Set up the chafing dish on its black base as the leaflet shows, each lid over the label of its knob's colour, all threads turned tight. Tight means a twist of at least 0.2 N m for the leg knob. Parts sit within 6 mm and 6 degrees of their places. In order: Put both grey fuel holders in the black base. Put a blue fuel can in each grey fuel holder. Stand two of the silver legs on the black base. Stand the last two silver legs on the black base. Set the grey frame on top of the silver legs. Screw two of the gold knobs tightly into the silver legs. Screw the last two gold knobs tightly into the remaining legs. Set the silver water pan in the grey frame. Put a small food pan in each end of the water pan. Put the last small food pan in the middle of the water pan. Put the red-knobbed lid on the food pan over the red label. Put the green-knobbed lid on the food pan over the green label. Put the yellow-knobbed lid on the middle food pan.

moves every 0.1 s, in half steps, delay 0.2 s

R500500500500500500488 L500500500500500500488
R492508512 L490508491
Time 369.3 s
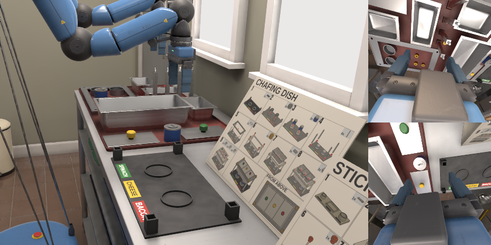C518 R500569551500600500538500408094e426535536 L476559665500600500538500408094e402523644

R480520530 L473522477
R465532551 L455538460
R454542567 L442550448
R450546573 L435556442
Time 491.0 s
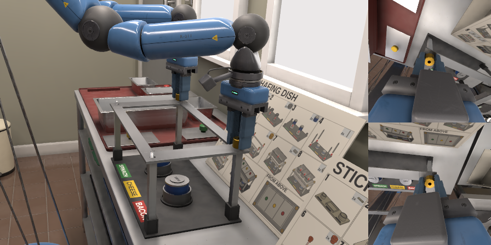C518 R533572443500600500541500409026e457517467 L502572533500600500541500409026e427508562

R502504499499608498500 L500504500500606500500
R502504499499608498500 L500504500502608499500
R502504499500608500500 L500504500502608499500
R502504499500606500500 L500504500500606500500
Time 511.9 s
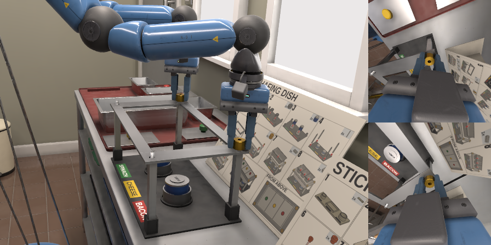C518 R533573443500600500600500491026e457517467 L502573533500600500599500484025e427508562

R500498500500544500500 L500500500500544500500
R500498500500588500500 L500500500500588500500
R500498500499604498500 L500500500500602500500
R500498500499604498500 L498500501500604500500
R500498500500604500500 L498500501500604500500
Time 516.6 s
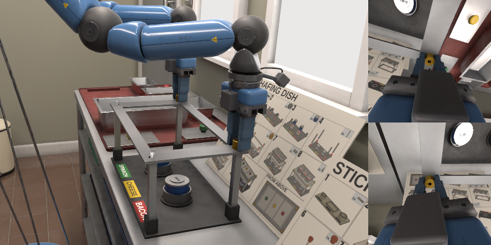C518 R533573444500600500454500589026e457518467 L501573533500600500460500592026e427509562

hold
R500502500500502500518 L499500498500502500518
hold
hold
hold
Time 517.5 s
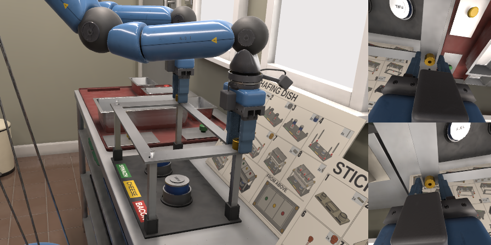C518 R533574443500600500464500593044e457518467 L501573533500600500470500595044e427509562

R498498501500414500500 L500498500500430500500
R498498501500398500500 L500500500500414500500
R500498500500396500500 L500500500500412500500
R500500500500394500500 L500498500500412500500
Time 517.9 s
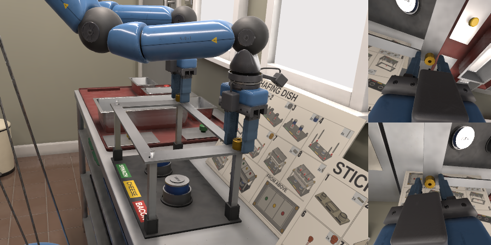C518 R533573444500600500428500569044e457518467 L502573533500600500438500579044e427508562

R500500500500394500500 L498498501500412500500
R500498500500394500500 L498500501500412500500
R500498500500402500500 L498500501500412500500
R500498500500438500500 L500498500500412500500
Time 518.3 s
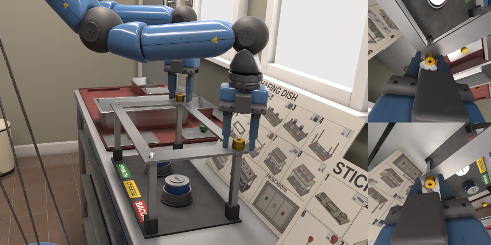C518 R533574444500600500400500506044e457518467 L502573533500600500405500531044e427508562

R498496501 L500496500500420500500
R498482501 L500482500500450500500
R500468500 L498466501500482500500
R500462500500500500500 L498462501
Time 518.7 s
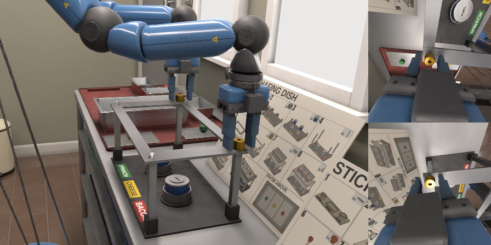C518 R533573444500600500409500460044e457518467 L502573533500600500405500467044e427508562

R498466501 L498468501
R500480500 L500480500
hold
hold
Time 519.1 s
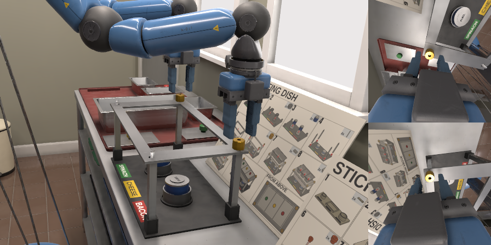C518 R533565444500600500409500460044e457517467 L501565533500600500408500460044e427509562

hold
B500501500
R498498501 B499507500
B498518501
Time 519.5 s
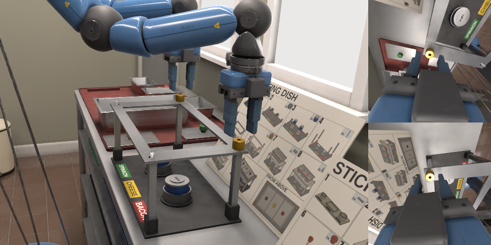C518 R533565443500600500408500460044e458517467 L502565533500600500408500460044e427509562

B496531501
B494543502
B493551502
B493556502
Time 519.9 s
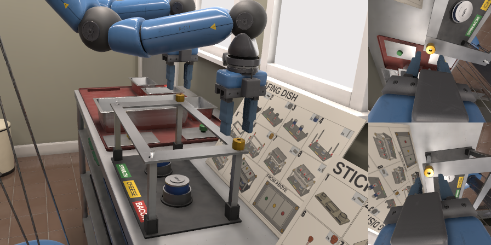C518 R531566449499600501409500460044e454517474 L499565538500600501408500460044e424509568

B492558502
B492557502
B493552502
B494544501
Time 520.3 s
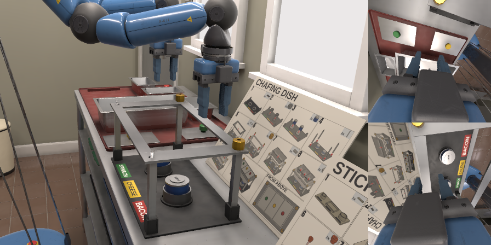C518 R519565474500600500409500459044e444517496 L487565563500600500409500459044e412509591

B495535501
B497524501
B499511501
L503502492
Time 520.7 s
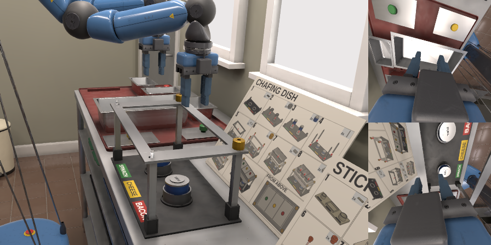C518 R510565493500600500409500459044e434517515 L477565582500600500409500459044e403509609

hold
hold
hold
hold
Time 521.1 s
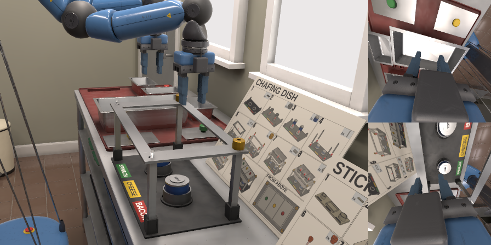C518 R509565495500600500409500458044e433517517 L476565584500600500409500459044e401509612

hold
hold
hold
hold
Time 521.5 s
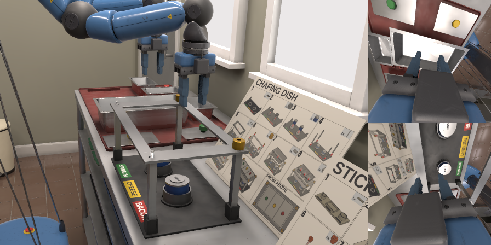C518 R509565495500600500409500458044e433517517 L476565584500600500409500459044e401509612

R487502521500492500500 L488510514500490500500
R470502549500486500500 L471518536500480500500
R455502575500480500500 L458526556500472500500
R446500589500474500500 L451528566500466500500
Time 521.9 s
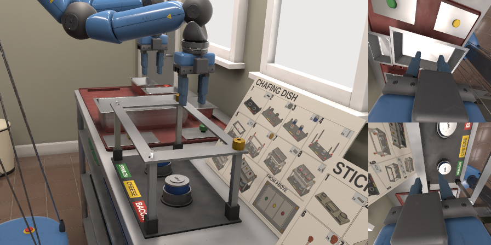C518 R508565497500600500410500456044e432518518 L476566585500600500410500456044e400511613

R442504595500472500500 L448532569500462500500
R445506592500472500500 L451532566500462500500
R448506589500472496500 L452534563500462500500
R449506590501472491500 L452534563500464500500
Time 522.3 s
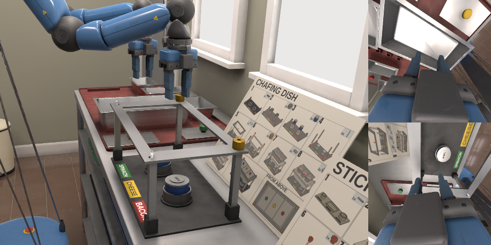C518 R498566515500600500420500441044e421529527 L466572599500600500424500435044e389523621

R449506590501474491500 L451534566501464502500
R447504591500474494500 L451534566501462502500
R446504594500472494500 L449534566500462500500
R448504593500472496500 L449534566500464500500
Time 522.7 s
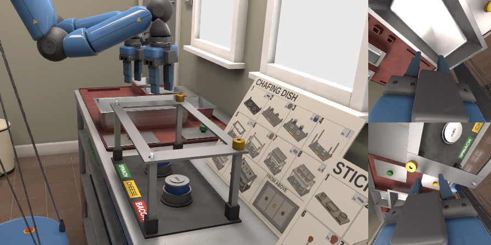C518 R486567535506600500434504425044e408537536 L455580613500600500445500416044e377533628

R448504593501472497500 L451534566500464500500
R447506591502472499500 L453532565502462499500
R447506591502474499500 L452532563503462501500
R447506591502474499500 L451534564501464502500
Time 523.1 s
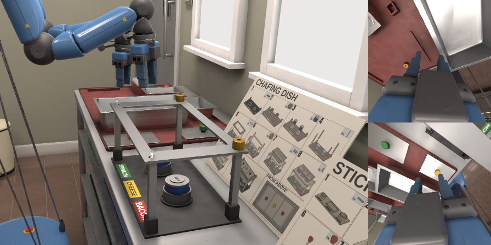C518 R473568559510600501454506411044e394541542 L443588629500600499475499403044e362540635

R445504592503472501500 L451534566500464500500
R446504594501472502500 L451534566500462500500
R445506592501472502500 L451532566500462500500
R445506592501472502500 L453532565502464499500
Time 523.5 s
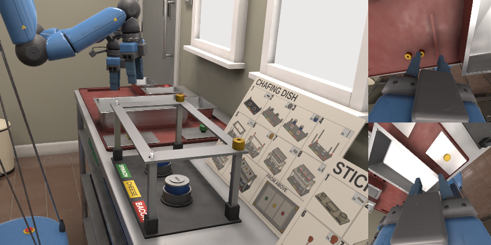C518 R462570576510599504471506405044e389542544 L433595642500600500500500400044e354542638

R445504592500474504500 L456534557502468499500
R447504591498474505500 L463534548500472500500
R448508589498472505500 L478536531500482500500
R448512584496472506500 L490534513
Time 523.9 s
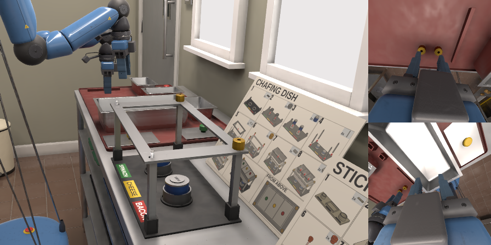C518 R448571599506600505494505400044e387542550 L422603657500600500530500405044e343544639

R455526570494472507500 L497520503
R465542556494472507500 L500506500
R477562538496474506500
R488574522499474503500
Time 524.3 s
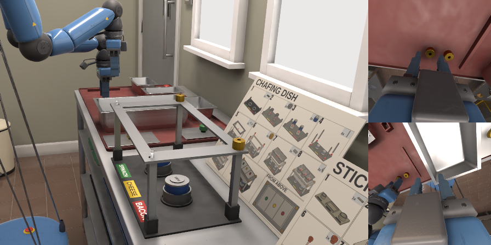C518 R439574615502600502513501401044e388541556 L420609660500600500535499406044e343544639

R495570509500478500500
R498554501502486499500
R499528498502494499500
hold
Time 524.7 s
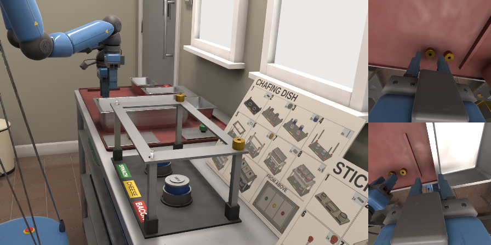C518 R435589621500600499531499405044e387540558 L420609660500600500535500406044e343544639

hold
hold
hold
hold
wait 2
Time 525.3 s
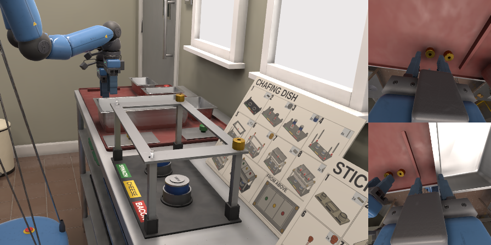C518 R435593620500600500534500406044e387541557 L420609660500600500535500406044e343544639

hold
L503514501
L503528501501500502500
L502530499
L502524499
R500500500 L500518500
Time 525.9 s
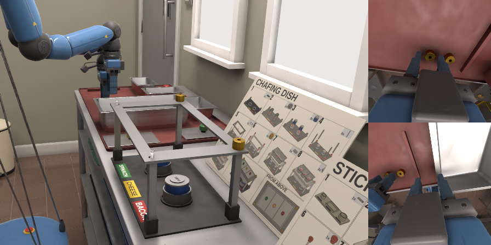C518 R435593620500600500534500406044e387541557 L420614660499600500535500406044e344544640

L500510500
hold
hold
L500500500500500500470
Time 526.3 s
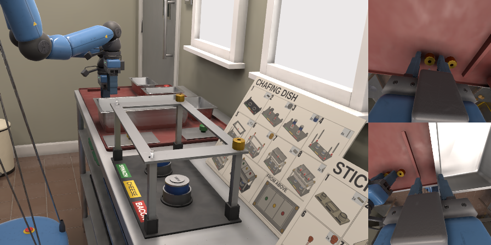C518 R435593621500600500534500406044e387541557 L421617660499600500535500406044e345544640

hold
hold
hold
hold
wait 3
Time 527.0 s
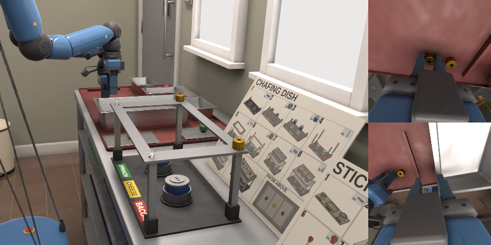C518 R435593621500600500534500406044e387541557 L421617660499600500535500406026e345544640

R499500503 L500496500
R493504520 L497480503
R484510541 L493466514
R477516559500498500500 L482472546
R471522572 L472486579
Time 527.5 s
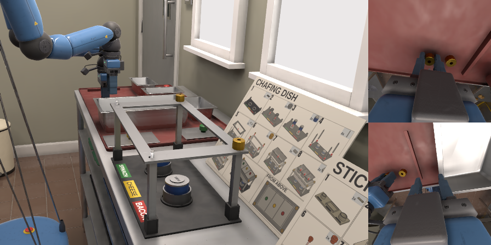C518 R434594625500600500534500406044e388540560 L420613661500600500535500406026e344544640

R471526581 L465494594
R471530577 L466496592
R477538559 L474498573
R485542537 L482498551
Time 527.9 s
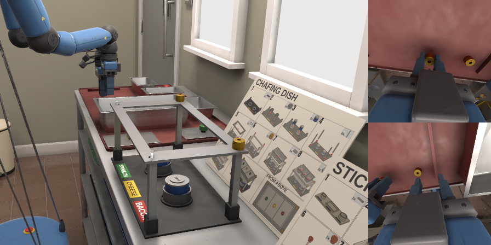C518 R428599640500600499535499406044e389536568 L414611678500600499535500406026e343544641

R494540518 L488498524
R498532505 L496498506
R500516500
R499504498
